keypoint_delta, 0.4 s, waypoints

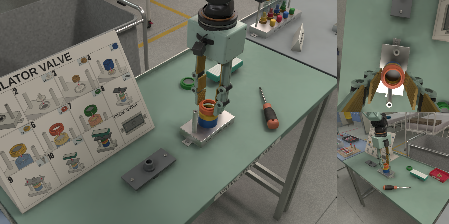R 114 632 772, 0 100 0, -71 0 71, 54. Camera 736, 0 66 75, 100 0 0

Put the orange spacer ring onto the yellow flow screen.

R500507500494500507507500493
